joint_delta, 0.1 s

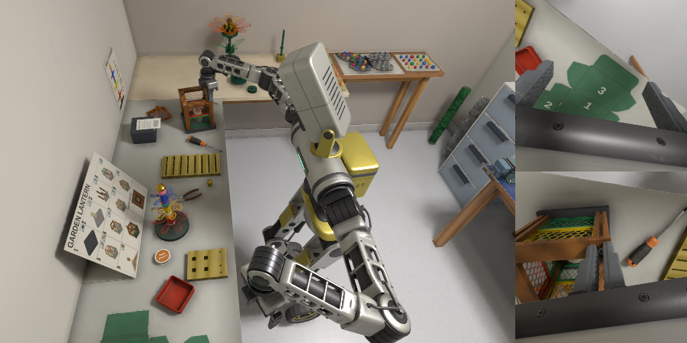R joints 47 81 -34 62 79 -99 -40, 355 -646 988, 0 0 -100, -28 96 0, 8. L joints 146 80 -119 109 -72 112 -130, 335 396 1140, 0 0 -100, -33 94 0, 110. Torso joints 429. Base. Camera 431 640 1925, -17 -63 -76, -98 20 5

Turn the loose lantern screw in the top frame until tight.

R489499514501498499780499 B500500500
